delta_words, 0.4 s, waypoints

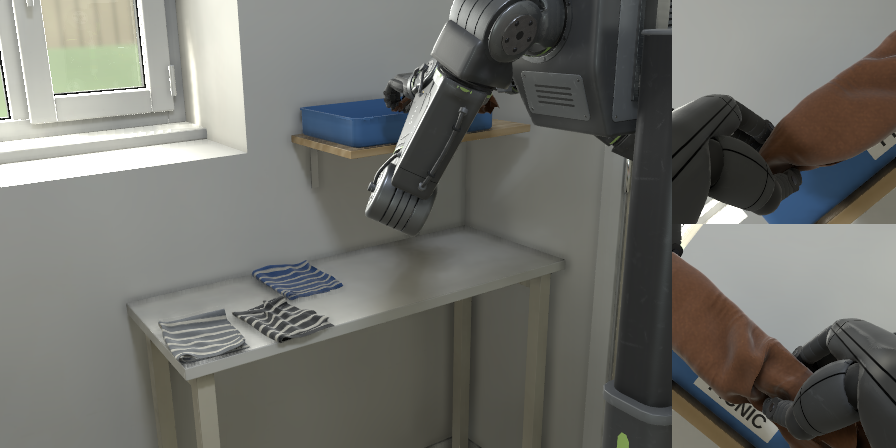R 262 202 1573, -48 76 44, -50 -64 58, 1, tips 14 33 103, 18 48 105, 3 47 104, -11 45 102, -23 45 92. L 137 203 1503, -18 77 61, 29 64 -71, 0, tips 14 -37 101, 18 -49 105, 3 -49 104, -11 -45 102, -23 -47 92. Base. Camera 1420, -1 29 96, 100 3 0

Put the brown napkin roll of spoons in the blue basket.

R left 1 up 7 away 3 tipaway 0 close 1t500513495i499490496m500498499r501499500l501499500 L left 1 up 7 away 3t501492497i499508497m500502499r500500500l500500500
